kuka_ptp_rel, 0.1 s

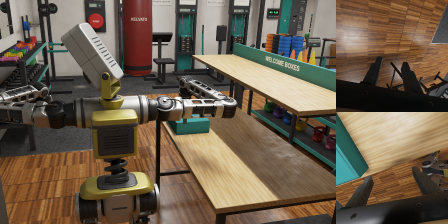R joints 122 96 -109 124 92 -98 -51, 317 -402 153, 9 0 -100, -98 18 -9, 80. L joints 118 82 -111 131 79 -71 -44, 407 296 165, 47 -8 -88, 88 -6 47, 40. Torso joints 316. Base. Camera -1232 77 750, 92 -23 -33, -24 -97 2

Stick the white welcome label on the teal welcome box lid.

R: PTP_REL {A1 0.04, A2 0.11, A3 0.05, A4 0.09, A5 0.00, A6 -0.06, A7 -0.01}
L: PTP_REL {A1 0.05, A2 0.08, A3 0.03, A4 0.11, A5 0.00, A6 -0.06, A7 0.02}
SET_base({forward 12.3, left 0.0, turn_left 0.03})
